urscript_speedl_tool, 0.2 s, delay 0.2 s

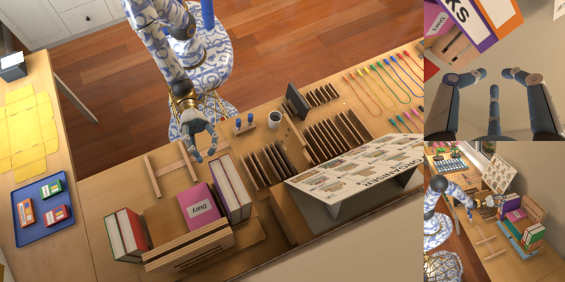R -92 746 308, 27 -4 -96, 38 -91 14, 31, tips 0 -25 146, 20 12 145, -20 12 146. Base. Camera 1129, -8 90 42, 100 9 0

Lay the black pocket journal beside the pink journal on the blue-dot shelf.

speedl(in_tool([0.187, 0.115, -0.062, 0.24, -0.20, -0.48]), a=5)
rq_move(190)
set_thumb([0.000, 0.000, 0.000])
set_index([0.000, 0.000, 0.000])
set_middle([0.000, 0.000, 0.000])
set_base([0.000, 0.000, 0.00])
